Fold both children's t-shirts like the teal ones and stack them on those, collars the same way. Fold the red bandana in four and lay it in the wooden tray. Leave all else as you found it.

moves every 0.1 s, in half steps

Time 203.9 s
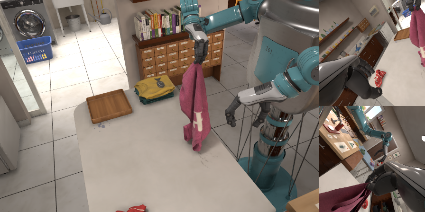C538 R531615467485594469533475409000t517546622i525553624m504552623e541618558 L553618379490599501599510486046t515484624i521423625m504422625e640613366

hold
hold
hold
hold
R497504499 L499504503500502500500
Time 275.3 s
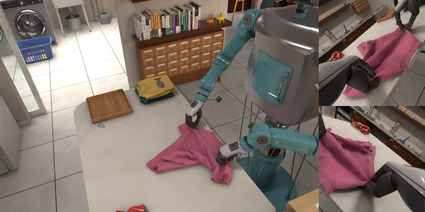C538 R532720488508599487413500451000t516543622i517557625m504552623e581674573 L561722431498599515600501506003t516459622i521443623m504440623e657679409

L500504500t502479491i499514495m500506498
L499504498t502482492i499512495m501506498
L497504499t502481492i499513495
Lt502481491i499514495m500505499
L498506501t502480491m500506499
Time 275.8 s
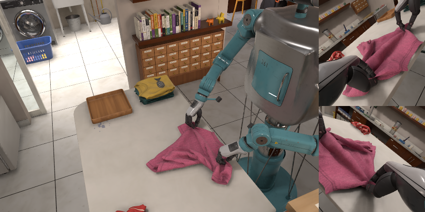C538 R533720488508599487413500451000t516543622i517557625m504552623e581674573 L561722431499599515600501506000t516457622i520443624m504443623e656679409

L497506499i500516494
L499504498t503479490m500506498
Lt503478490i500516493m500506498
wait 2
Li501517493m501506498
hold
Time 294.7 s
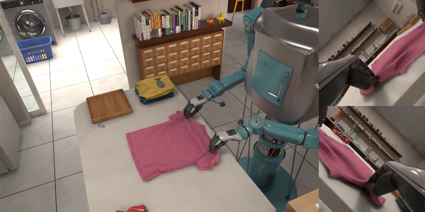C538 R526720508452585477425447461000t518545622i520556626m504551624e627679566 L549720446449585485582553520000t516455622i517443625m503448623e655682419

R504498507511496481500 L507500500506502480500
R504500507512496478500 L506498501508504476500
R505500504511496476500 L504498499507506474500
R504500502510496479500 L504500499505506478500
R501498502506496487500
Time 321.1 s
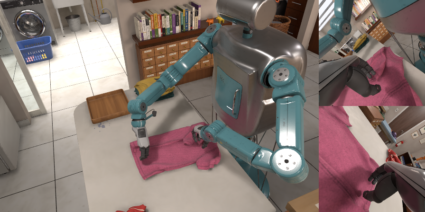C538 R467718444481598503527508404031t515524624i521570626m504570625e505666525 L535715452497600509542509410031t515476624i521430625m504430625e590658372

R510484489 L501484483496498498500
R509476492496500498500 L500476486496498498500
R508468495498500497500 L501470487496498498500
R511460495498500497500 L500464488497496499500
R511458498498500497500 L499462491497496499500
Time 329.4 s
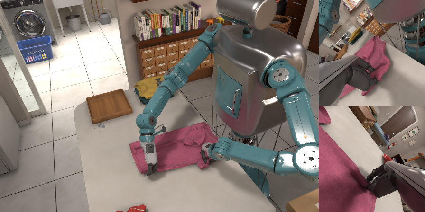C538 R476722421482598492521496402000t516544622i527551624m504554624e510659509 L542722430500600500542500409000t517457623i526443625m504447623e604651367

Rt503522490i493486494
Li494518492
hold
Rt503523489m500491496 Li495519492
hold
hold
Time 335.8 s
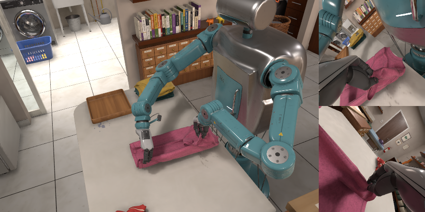C538 R473712429485597483523487404000t512544623i522552625m503555626e500657524 L536700449504599488541487410000t519456623i521442626m505452622e580652372

R499502506494498499500 L495500510497500499500
R496502512488498496500 L491502523493500497500
R491504520484498494500 L488508536488500496500
R489506527481496493500 L486512545484500494500
R489508527478496493500 L483514547481500493500
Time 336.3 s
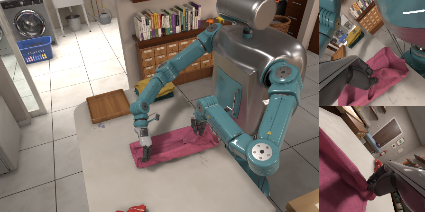C538 R472712432489596472524476406000t512544623i522552625m503555626e501662530 L533701455508598481541479411000t519456623i521442626m505452622e570655379

R490510525478496493500 L483518544481500493500
R491514523481496493500 L486522540482500495500
R493516519484496494500 L488526536482500495500
R494518516487496494500 L490530533484500494500
R495518515488496496500 L491532530487500494500
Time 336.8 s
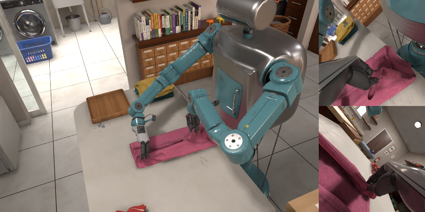C538 R470716437497590457526459412000t512544623i522552625m503555626e504669534 L530707465514593465539462416000t519456623i521442626m505452622e554658393

R497516509491498497500 L494528520489500498500
R499512506493500497500 L497522514492500498500
R499506503497500499500
hold
L500500500
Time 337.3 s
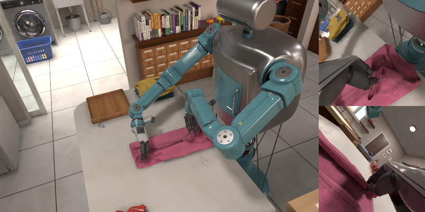C538 R470718439498588452526454415000t512544623i522552625m503555626e505671534 L529712468516590459538457418000t519456623i521442626m505452622e551660399

hold
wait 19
R500500500503500501500 L498500501
R499500503t504507498i499493497m501495498 L497502502503500501500t500479490i499520491m500502499
R498498504507502503500t504498500i499500499m501500499 L498502504507500503500t498493497i500510496m499495501
R499498506509502503500t503495501i499503500m501501499 L498502504507500503500t497504501i500503499m499492503
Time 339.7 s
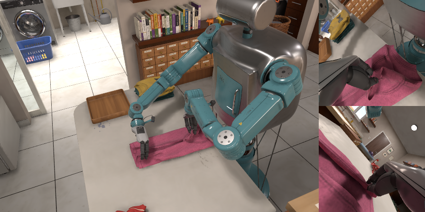C538 R469718439497589455526457413000t512544623i522553625m504555626e505671535 L528712469515591461538459417000t519456623i521442626m505451622e552660399

R499498506509502503500t503488501i499509500m501507499 L496500505507500503500t496513502i500496499m499486503
R497498507511502502500t503492501i499505500m500503500 L494500506509500503500t496509502i499500499m500492503
R496498505512504504500t501490501i500508500m500507500 L496502505509500503500t498511501i500494499m500492501
R496498505512502504500t500496500i500503500m500502500e487482509 L496502505508500505500t499503500i500498500m500499500
R499498506509502503500t500494500i500506500m500506500 L496502505507500503500t500506499i500493500m500494499e503498493
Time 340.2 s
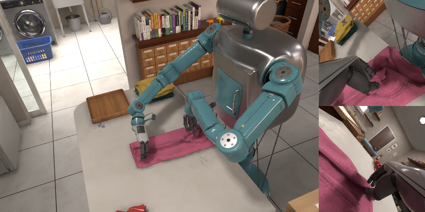C538 R469718441493593464525467409016t515531624i521562625m504562625e502668537 L527713470512594468540466415016t514469625i521438625m504438626e554662397

R497498507509502503500t500498500i500502500m500503500 L497502507508500502500t501500500i500498501m500499500
R499500506508502502500t500496500i500504500m500505500 L496502505t501506500i500494500m500494500
R499498503506500501500 L498500504504500502500t500505500i500495500m500495500
R501500502503500501500 Lt500505500m500495500
L500500500
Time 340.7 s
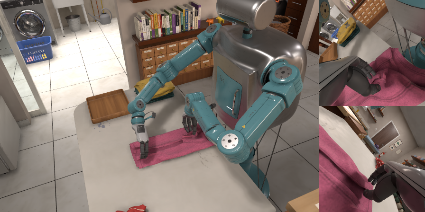C538 R468718443491595470525473407026t515527624i521567625m504568625e500665538 L527713472510595472540470413029t515475624i521431625m504431625e554662396

Li500499500
hold
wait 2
R498500501503500501500t500497500i500503500m500502500 L498500501503500501500
R499500503504502502500 L496500505506500501500
R498500504507502503500 L494502506507500503500
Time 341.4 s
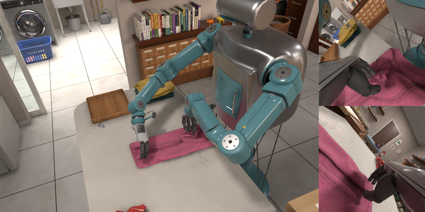C538 R468718443490595472524475406030t515524624i521570625m504569625e500665538 L526713472510596475540473413031t515476625i521430625m504430625e555662396

R497500507509502503500 L494502509509500503500
R495500508510502505500 L492502510511500502500
R497500509510502505500 L490502511512498504500
R496500512512502504500 L488502515510500505500
R496500512511502502500 L486500519510500505500
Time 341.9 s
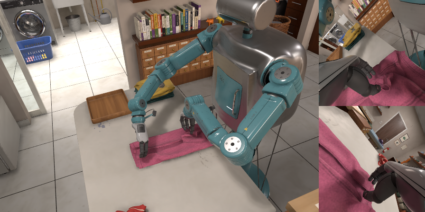C538 R467718446486597482523485404031t515524624i521570625m504570625e498662539 L523714476506598484541483411031t515476625i521430625m504430625e557664395

R498500511509502503500 L485500521509500503500
R496498512507502503500 L485500521508500502500
R496496512506502501500 L486498523506500501500
R496496512506500501500 L485498524506500501500
R494496513504500502500 L487498516504500502500
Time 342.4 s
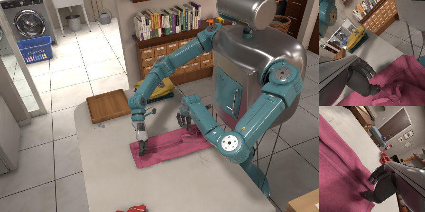C538 R466717449483598488522491403031t515524624i521570625m504570625e497660540 L519713482505599490542489410031t515476625i521430625m504430625e555666399

R494494513503502501500 L490496507504500502500
R494488513503504501500 L491490501505498504500
R494482513503506501500 L492486498505496504500
R493476514502508499500 L493480497504496502500
R493470514502510496500 L494474494503494501500
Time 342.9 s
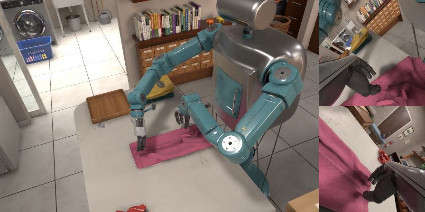C538 R464713453483598490517493402031t515524624i521570625m504570625e495658544 L517710482502600494544493410031t515476625i521430625m504430625e555665398

R489466517502512496500e488474518 L496466493503492501500
R488462515502512496500 L493462493504490502500
R490458514501514497500 L495462492504490502500
R492458513501514497500 L495462492503490501500
R493464512501512497500 L496466493503492501500
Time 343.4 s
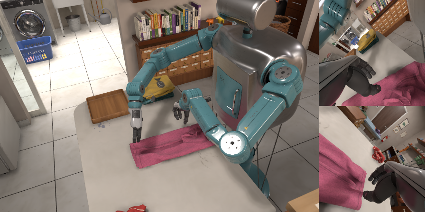C538 R461703457485599494505494400031t515524624i521570625m504570625e493652549 L516700480502600497552496415031t515476625i521430625m504430625e555662395

R492470510501510497500 L497470495501492502500
R494476506501508497500 L498478494500494500500
R496482505501506497500 L499484496500496500500
R498490504 L498492497
R498496501500502500500 L499496498
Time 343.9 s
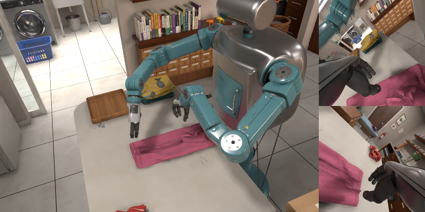C538 R460698458486599495499495400031t515524624i521570625m504570625e492649551 L515695479501600497555497417031t515476625i521430625m504430625e555660394

hold
hold
R498500501500504500500t500497500i500503500m500504500 L499500491502496499500t500502500i500498500m500498500
R495500503501508497500t500494500i500506500m500507500 L500500481502492499500t500506500i500494500m500493500
R493500507499512496500m500506500 L499500469503486501500t500506500i500494500m500494500
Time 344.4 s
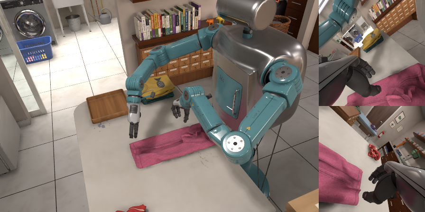C538 R460698459487599495495495400039t515520624i521574625m504575625e492649551 L515695476502600498558498419038t515479625i521426626m504426625e556660393

R491500508498516494500 L498500461503482501500
R489502509497520492500 L496502450503478498500
R489502509499524491500 L493500442503476498500
R486502512498526489500 L487500437504472499500
R486502512496528491500 L482500433506468498500
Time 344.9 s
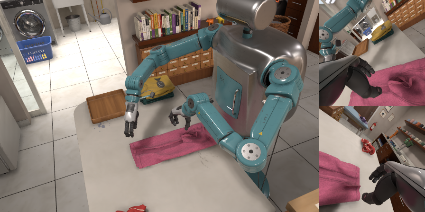C538 R457698461494600495475494403043t515518624i521576625m504576625e492650553 L513695462502600503575500434043t515482625i521424626m504424625e566660384

R486504512496530491500 L476500434506466498500
R488504508496528491500 L471500440504466499500e530490476
R491504504495528489500 L464502449504468499500e518492484
R492506503495526489500 L457500456507468500500
R494506502495526492500 L450504463507468500500
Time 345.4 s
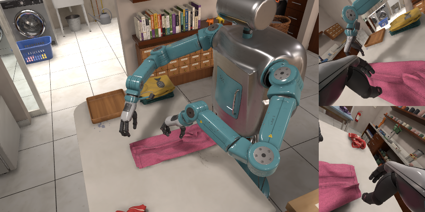C538 R454699463502600492451494413043t515518624i521576625m504576625e492651554 L504695448501600509591503459043t515482625i521424626m504424625e573659379

R494506502495524492500 L444506465507468500500
R496508501495524492500 L437510465507468500500
R496512501495524492500e502504499 L429516465507470500500
R496512498495522492500 L427520464507470500500
R497512499496522493500 L428522466507470500500
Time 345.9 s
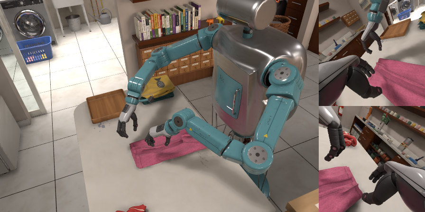C538 R453702462508599486433495426043t515518624i521576625m504576625e493653555 L487699439499599516599504486043t515482625i521424626m504424625e569661382

R498514501496520493500 L433524470506472501500
R500516500497520495500 L436524475504476502500
R501520497498518497500 L442526481502478503500
R501522494498518501500 L451528487501480502500
R501524494498516501500 L458528494501484502500
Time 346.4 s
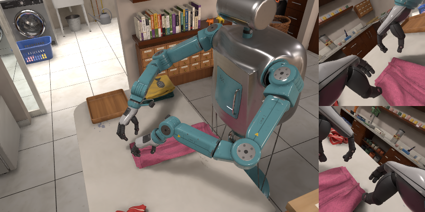C538 R453707462507598482421495439043t515518624i521576625m504576625e495657554 L471706433495598519600504507043t515482625i521424626m504424625e563664390

R503522493500514500500 L464526500501486502500
R503522493500510500500 L471526502498488501500
R503520493500508500500 L476522504498492501500
R502516496500506500500 L483518504500494500500
R502512496500504500500 L488512503
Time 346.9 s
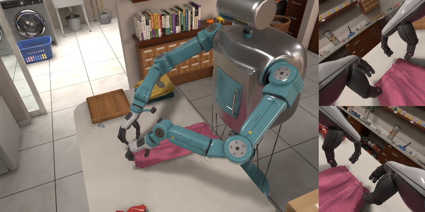C538 R454712460506598482416495446043t515518624i521576625m504576625e497660551 L465712434493598518599504515043t515482625i521424626m504424625e558666396

L494508502
R500502500500502500500
hold
hold
R499516498502500496500 L497516499502498496500e494496502
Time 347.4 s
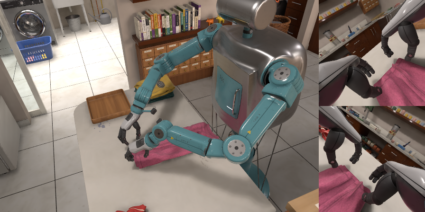C538 R454712460506598482415495447043t515518624i521576625m504576625e497661551 L464713434493598518599504516043t515482625i521424626m504424625e558667397

R496532498503500491500 L496532498503498491500
R495540496504500488500 L493538497504500488500
R493536497504500488500 L494536499502500489500
R499524498 L498522501
R500508500501500497500 L500508500501500497500
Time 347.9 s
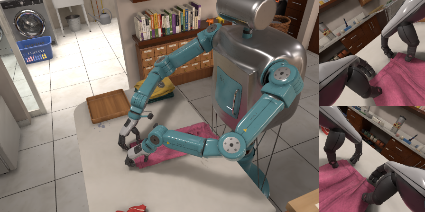C538 R454721460515598485415505447043t515518624i521576625m504576625e498662546 L463720434501598521599496516043t515482625i521424626m504424625e555667400

hold
hold
hold
L500502500
R500504500
R500506500 L500504500
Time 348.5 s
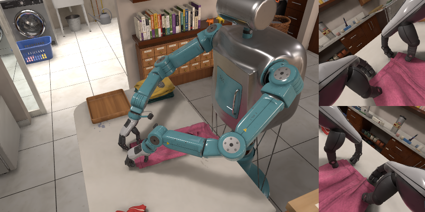C538 R454721460515598485415505447043t515518624i521576625m504576625e498662546 L463721434501598521599495516043t515482625i521424626m504424625e555667400

R502506499
R502504499 L501504502
R500506500
R500506500
L498502501
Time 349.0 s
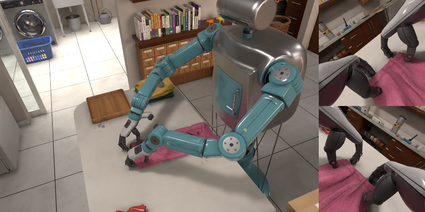C538 R454722459515598484415504447043t515518624i521576625m504576625e498663545 L463721434501598521599495516043t515482625i521424626m504424625e555667401

hold
Rm500501501
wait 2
Rt501500501m500501501
Rt501502501i500498500m500499501 Lt500498500i500501500
Rt501505500i500497500m500499500 L502502499i500502500m500502500
R504506502t501511498i500493499m500497499 L503504501t500496500i500503500m500503500
Rt501519496i500488498m500493499 L503504501t500496500m500501500
